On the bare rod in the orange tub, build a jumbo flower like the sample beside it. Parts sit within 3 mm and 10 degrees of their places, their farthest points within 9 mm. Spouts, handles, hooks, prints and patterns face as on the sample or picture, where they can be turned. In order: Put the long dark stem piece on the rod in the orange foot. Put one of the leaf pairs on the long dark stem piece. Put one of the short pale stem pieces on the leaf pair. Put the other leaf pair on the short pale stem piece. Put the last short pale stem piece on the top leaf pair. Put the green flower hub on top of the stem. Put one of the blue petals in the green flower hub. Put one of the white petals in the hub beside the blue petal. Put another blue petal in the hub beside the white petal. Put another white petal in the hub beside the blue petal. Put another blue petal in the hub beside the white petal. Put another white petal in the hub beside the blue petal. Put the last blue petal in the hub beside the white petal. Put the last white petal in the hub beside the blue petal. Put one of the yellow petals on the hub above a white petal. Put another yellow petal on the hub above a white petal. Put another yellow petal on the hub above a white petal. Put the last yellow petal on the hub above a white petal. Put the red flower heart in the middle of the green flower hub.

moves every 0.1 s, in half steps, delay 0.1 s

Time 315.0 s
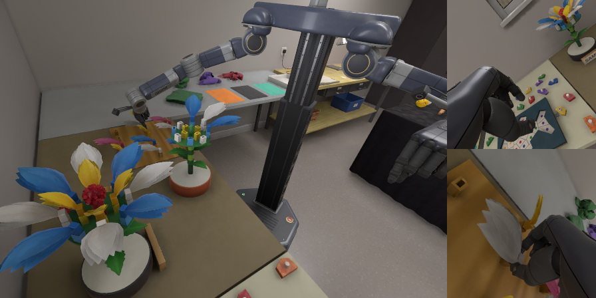C535 R404646502523596515446500584005t515532624i516560626m506544574r490540566l479539559e465567516 L590565332470594483582535546019t515477625i515429626m507456575r490460566l479461559e680545405

R502478500t501509497i502491497m500500497l501501497
R502456502500498500500i501492498m500500497r500500497l501501497e493478519
R502438500500492500500m500500497r500500497e491470531
R504428499500486500500t501507498m500500497r500500497l500500498e494468540
R508414487500476500500m500500497r500500497l500500498e495462544
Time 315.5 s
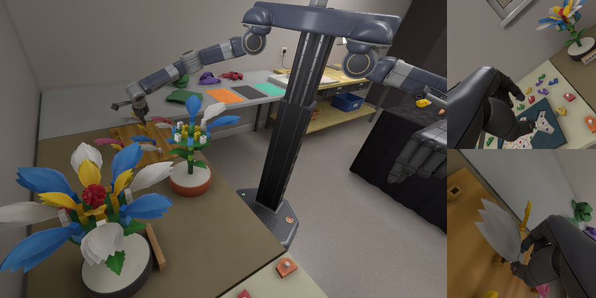C535 R404637502523596515444500583003t515534623i516559625m506544570r490540561l479540555e464563521 L590565332470594483582535546019t515477625i515429626m507456575r490460566l479461559e680545405

R513402472500468500500e496458540
R522404451500464500500t500506499i501493498m500500497r500501497l500501498e494458525
R528414436502462502500m500500497l500501498e491460509
R535428422502462500500m500500497e489466492
R538440413500464500500t501508498i501493498m500501497r499501499l500501499e487474478
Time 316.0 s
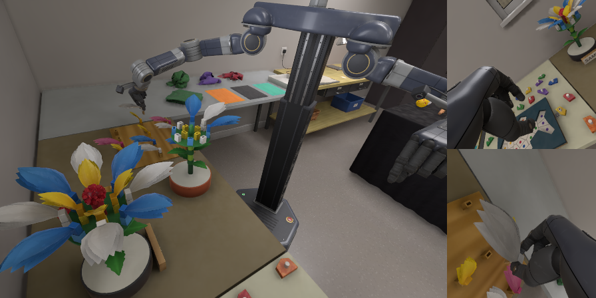C535 R408613492516596522422498563003t515533624i516558625m506544565r491541557l479541552e463552530 L590565332470594483582535546019t515477625i515429626m507456575r490460566l479461559e680545405

R539450409500466500500e485478465
R541458405500468500500e486480459
R544460404498468500500i501492498r500502499e487482453
R545462406498468500500e488482447
R549462409500468500500e490482446
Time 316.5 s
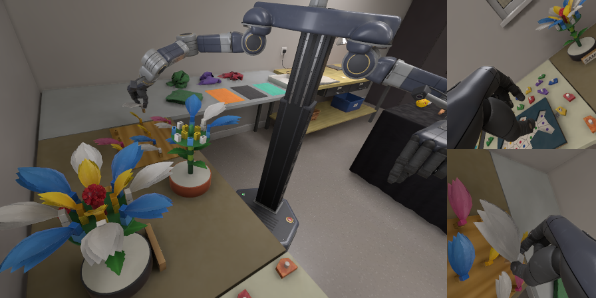C535 R418599466507596526406498534003t515534624i516558625m507545563r490542556l478542551e459546520 L590565332470594483582535546019t515477625i515429626m507456575r490460566l479461559e680545405

R554460411500468502500e493482444
R562460417498468502500e496484449
R567462422498466500500e498484451
R570460426500466500500e498478447
R576462429500468500500e503480446
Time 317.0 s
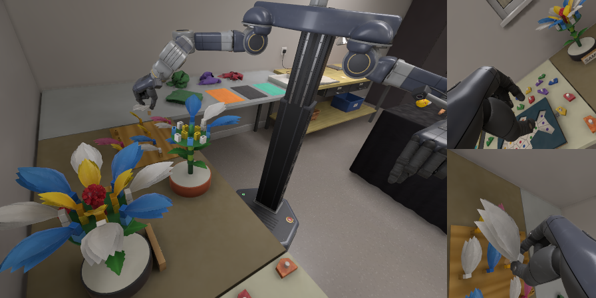C535 R433589442498596527400497503003t515534624i516558626m507545562r490543556l478542551e457541506 L590565332470594483582535546019t515477625i515429626m507456575r490460566l479461559e680544405

R581460434498468502500e504468446
R586462441498468502500e506448450 Le498500498
R591464448500468500500e510440447
R591460450500468500500e517432446
R593464450498466500500e520440449
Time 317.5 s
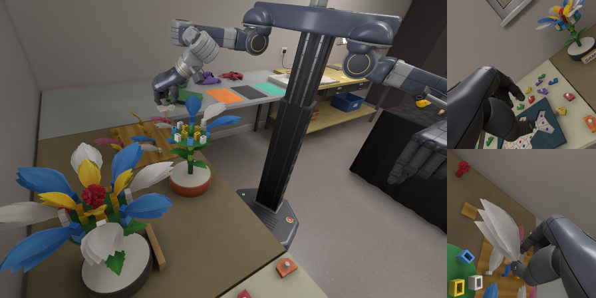C535 R458577422488596524405496469003t515534624i516558626m507545562r490543556l478542551e460525489 L590565332470594483582535546019t515477625i515429626m507456575r490460566l479461559e680545405

R593470452498466500500e520464451
R590480454498464498500e520486451
R586494457498462498500e519494454
R570514465498464500500e514508464
R553532474498466500500e510520473
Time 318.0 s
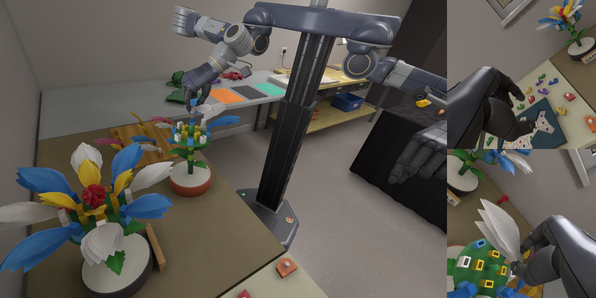C535 R481572409481596518419495442003t515534624i516558626m507545562r490543556l478542551e464520478 L590565332470594483582535546019t515477625i515429626m507456575r490460566l479461559e680545405

R532548487498472500500e499526492
R514550498498478500500
R504532503
hold
hold
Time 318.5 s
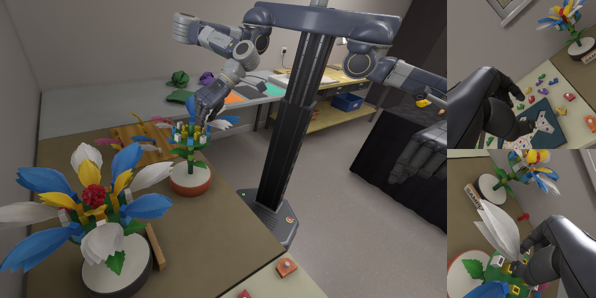C535 R489583404477596513434495425003t515534624i516558626m507545562r490543556l478542551e464525475 L590565332470594483582535546019t515477625i515429626m507456575r490460566l479461559e680544405

R500498502500500500500
hold
hold
R499504504496500499500
R501510504492500501500
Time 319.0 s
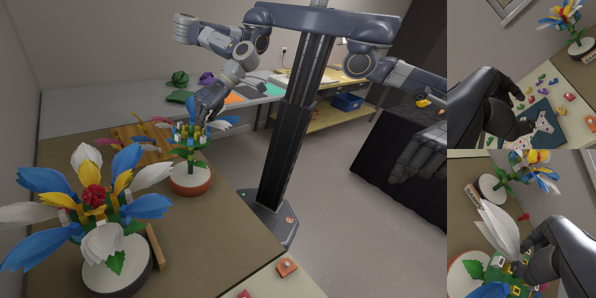C535 R489583404477596513434495425003t515534624i516558626m507545562r490543556l478542551e464525475 L590565332470594483582535546019t515477625i515429626m507456575r490460566l479461559e680545405

R501514504
R499514504
R499516504500502500500
R499516504
R499510504500502500500
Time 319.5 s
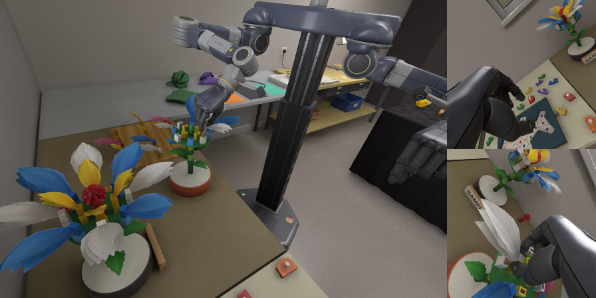C535 R489586404477597510434492425003t515534624i516558626m507545562r490543556l478542551e464528476 L590565332470594483582535546019t515477625i515429626m507456575r490460566l479461559e680545405

hold
hold
R497512504t502511497i502488496
R497520504502500498500t502513496i502487495
R497524504t502514496i502486495
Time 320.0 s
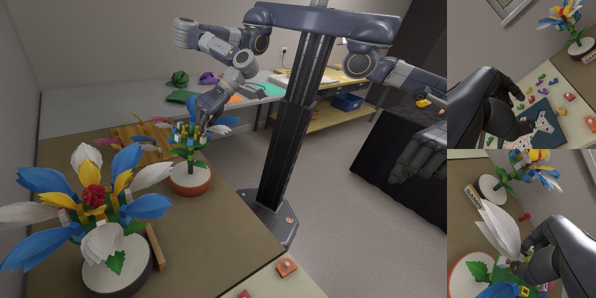C535 R489588404477597510433491426002t515534624i516558626m507545562r490543556l478542551e464529475 L590565332470594483582535546019t515477625i515429626m507456575r490460566l479461559e680545405

R497522504e500508498
R497516504e503502496
hold
R499502504
R498498502t502510497i502489496
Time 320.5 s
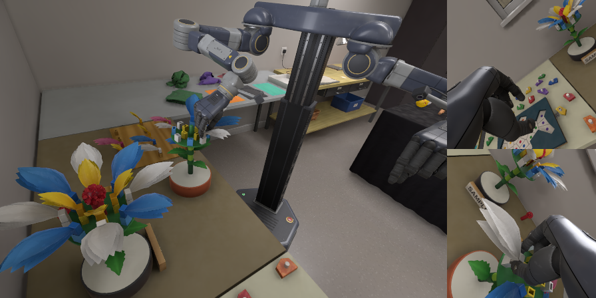C535 R489591404477597510433492426001t515535624i516557625m507545562r490543556l478542551e464530475 L590565332470594483582535546019t515477625i515429626m507456575r490460566l479461559e680545405

Rt501503499i501496499
R500500502500498500500t500499500i500501500
Rt500498500i500502500
R499500504t500497500i499503500
Rt500497500i499504500
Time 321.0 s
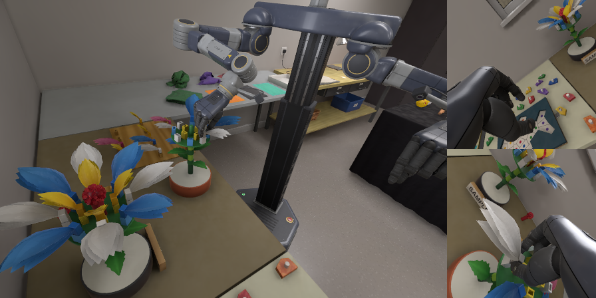C535 R489591404477597511434493425004t515533624i516559626m507545562r490543556l478542551e464530475 L590565332470594483582535546019t515477625i515429626m507456575r490460566l479461559e680545405

Rt500497500
Rt500499500i500503500m500500502r500499502l500499501
Rm500499505r500497503l500498503
Rm500497506r500498506l501497504
R499496504m500500505r500500505l501499505
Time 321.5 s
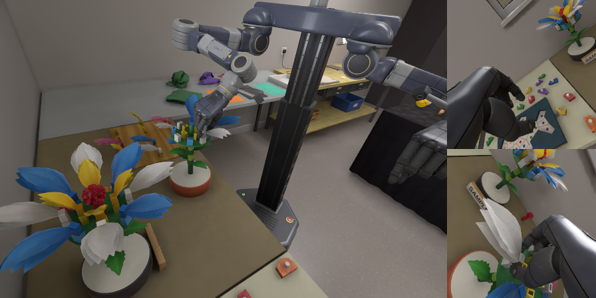C535 R488591404477597511434493425010t515530624i515564626m507545565r490542558l478541552e464530475 L590565332470594483582535546019t515477625i515429626m507456575r490460566l479461559e680545405

R494478509m500500503r500500503
R490462513m500500502r500500502l500500503
R492470511t500499501m500500502r500500502
Rm500500502r500500502l500500502
Rm500500502r500500502
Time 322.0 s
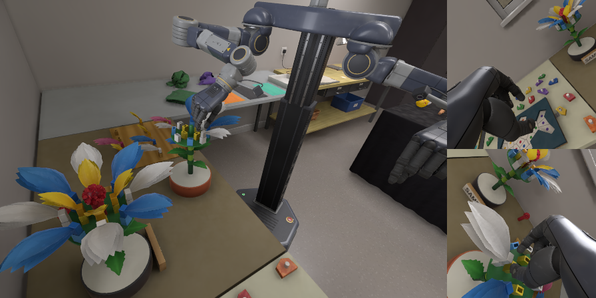C535 R487586405477597511434493425009t515529624i515564626m507543570r490541563l478539558e463527478 L590565332470594483582535546019t515477625i515429626m507456575r490460566l479461559e680545405

Rm500500502
Rm500500502r500499501
Rm499500502
R499500504
hold
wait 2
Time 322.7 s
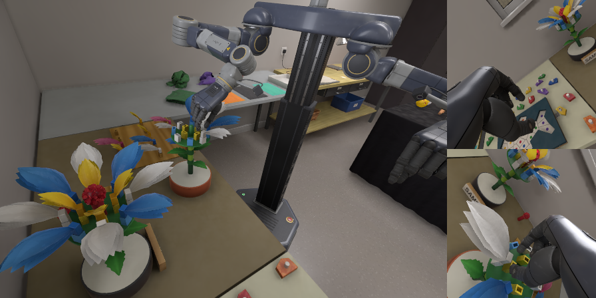C535 R487586405477597511434493425010t515529625i516564626m506543574r490540566l478540559e463527478 L590565332470594483582535546019t515477625i515429626m507456575r490460566l479461559e680545405

R499492504
R499484504t500498500i499503500
R499470504500496500500e499476508
R497458506500492500500
R489462506500488500500i500501500
R476476510502484500500
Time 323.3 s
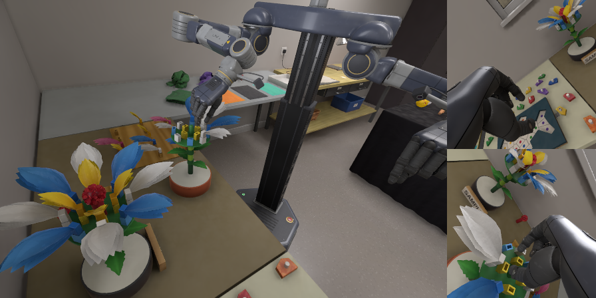C535 R487580406477597510436493423013t514527625i515567626m506543574r490540566l478540559e463523480 L590565332470594483582535546019t515477625i515429626m507456575r490460566l479461559e680545405

R448494522502478500500
R424512531502472500500
R414524533502472500500e480518604
R418530534502474500500e489516593
R435526528500480500500e497516572
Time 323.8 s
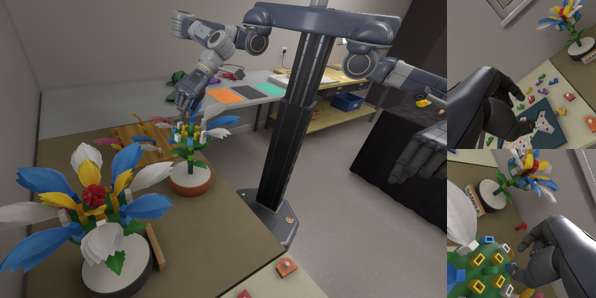C535 R472580411475596507454494411013t514527625i515567626m506543574r490540566l478540559e458525500 L590565332470594483582535546019t515477625i515429626m507456575r490460566l479461559e680545405

R450520522500484500500
R443526527502480500500
R429534537502474500500e507518574
R423540553500472502500e512516577
R425542563500470502500
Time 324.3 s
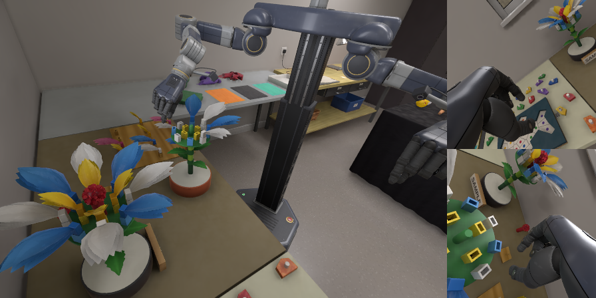C535 R454588419474596503474496404013t514527625i515567626m506543574r490540566l478540559e458529520 L590565332470594483582535546019t515477625i515429626m507456575r490460566l479461559e680545405

R434544573502468502500
R443544578502468502500
R453538580502470502500
R463536577502474502500
R476528565502478502500
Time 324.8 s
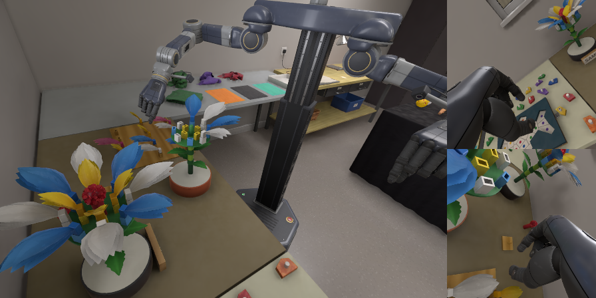C535 R435600440472596496504497400013t514527625i515567626m506543574r490540566l478540559e467538543 L590565332470594483582535546019t515477625i515429626m507456575r490460566l479461559e680544406

R483522554502482502500
R482530562502478502500
R478542574502474502500
R478556577502470502500
R478568574502466502500
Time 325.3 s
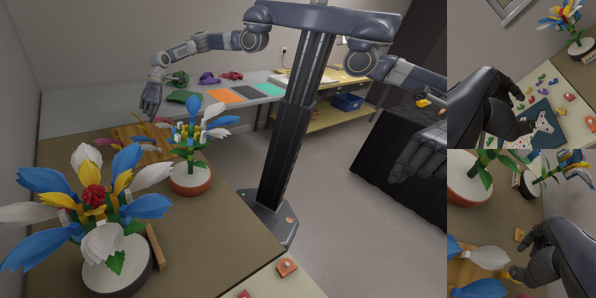C535 R430609456472596492522498403013t514527625i515567626m506543574r490540566l478540559e474548551 L590565332470594483582535546019t515477625i515429626m507456575r490460566l479461559e680544405

R482584560502466502500e513554496
R487590543501468504500e503550482
R494578525501474504500e498540475
R498558510502480502500
R503532505
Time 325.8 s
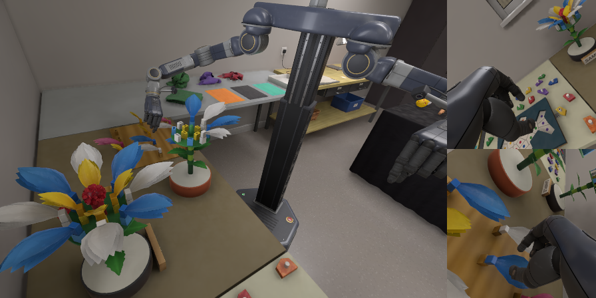C535 R426630470473595484549499413013t514527625i515567626m506543574r490540566l478540559e478563549 L590565332470594483582535546019t515477625i515429626m507456575r490460566l479461559e680545405

R502508502
hold
hold
hold
hold
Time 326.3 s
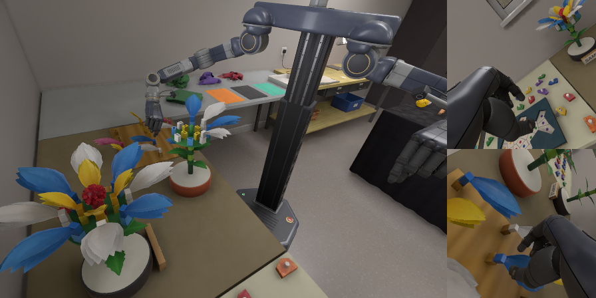C535 R426635470474595484553500415013t514527625i515567626m506543574r490540566l478540559e477565547 L590565332470594483582535546019t515477625i515429626m507456575r490460566l479461559e680545405

R502498500
R502498498
hold
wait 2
R502522502
R501546504t501506500i500495500
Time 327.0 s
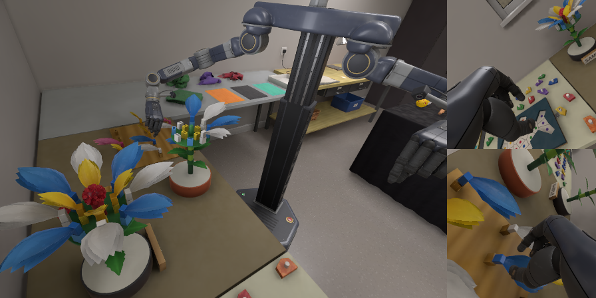C535 R426635469474595484553500415013t514527625i515567626m506543574r490540566l478540559e477565547 L590565332470594483582535546019t515477625i515429626m507456575r490460566l479461559e680545405

R502552502500498500500t500507500i500494500
R500544502t500507500i500494500e499518482
R502526502t500506500i501493500e499508492
R502508502t500502499i500497499
Rt501506498i501494498
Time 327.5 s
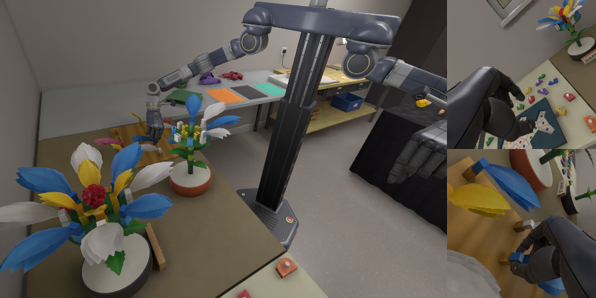C535 R426646470474595484554500416004t515533625i515561626m506543574r490540566l478540559e478570544 L590565332470594483582535546019t515477625i515429626m507456575r490460566l479461559e680545405

Rt501511496i501490496m500500497r500500497l501500498
Rt502513496i502488496
Rr500500497l501500497
R502494500i502489496m501500497r500500497
R502478502t501510497i502490497r500500497l500500498
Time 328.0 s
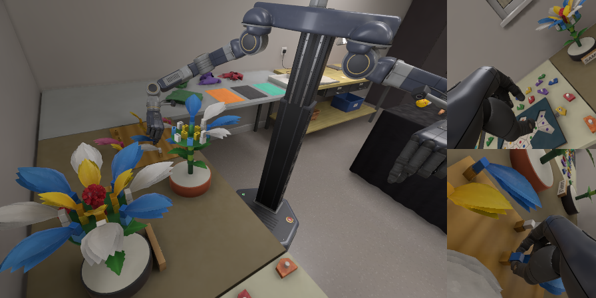C535 R426646470474595484554500416002t515535624i516559625m506543571r490540563l479540557e478570544 L590565332470594483582535546019t515477625i515429626m507456575r490460566l479461559e680545405

R500458502i501491497m500500497r500500497l500500498
R500444500m500500497r500500497l500500498
R504434499500498500500t501509497m500500497l500501498e493466517
R509418493500492500500i501492497m500500497r500501498l500501498e487456516
R515404484500486502500m500500497l500501498e484450512
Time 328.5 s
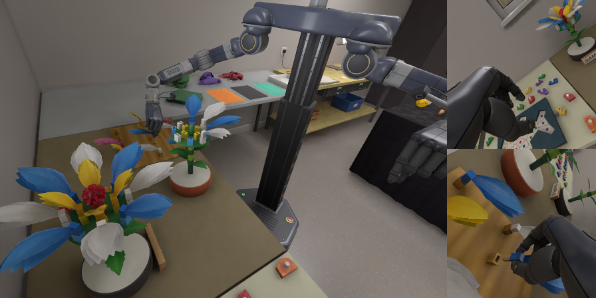C535 R426634469474595484554500416001t515535624i516559625m507544567r490540559l479540554e477565547 L590565332470594483582535546019t515477625i515429626m507456575r490460566l479461559e680545405

R520400475498482502500m500500497l500501498e481450505
R525404468498478500500t501508498m500501498r499501499e477452494
R530410462500478500500e476458486
R530418462500478502500e477462482
R525436470500480500500i501492498m500501499r500502499e479468480
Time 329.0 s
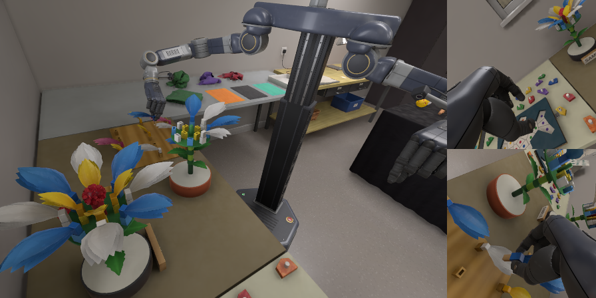C535 R432608462476595479568501427002t515535624i516559625m507544563r490541557l478541551e472552548 L590565332470594483582535546019t515477625i515429626m507456575r490460566l479461559e680545405

R520450475500484500500e483476481
R526446466498480502500e481474477
R537438455498474502500
R546436442500472500500
R551440433500470500500e471470443
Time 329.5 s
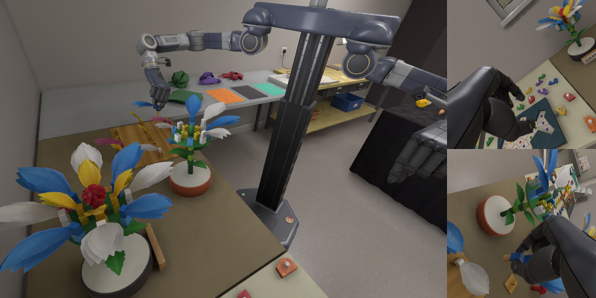C535 R441590450480594474583501444002t515535624i516559625m507545562r490543556l478541551e465542539 L590565332470594483582535546019t515477625i515429626m507456575r490460566l479461559e680545405

R556450426498468502500e472474435
R559462424498468502500e473480425
R561474425498470502500e478488422
R556484430498474502500e484494425
R545494444498480500500e488494433
